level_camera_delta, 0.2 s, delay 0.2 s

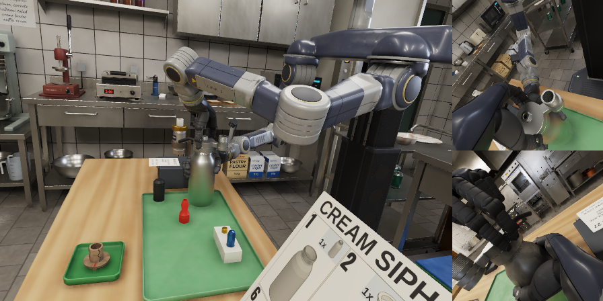R -40 310 775, 1 17 -98, -100 0 -1, 66, tips 15 10 125, 21 91 126, 4 89 125, -12 92 121, -27 93 107. L -44 229 789, 0 100 0, -37 0 -93, 53, tips 17 -12 125, 23 -81 125, 5 -80 125, -10 -42 56, -22 -42 51. Base. Camera 1266, 3 30 95, 100 -9 0

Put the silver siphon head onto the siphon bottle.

R500500501500500500485t498526496i500491501m500493499r500494500l500498501 L501502500500525500488t500501500i500499500m500500500r500500500l501501501 B500500500
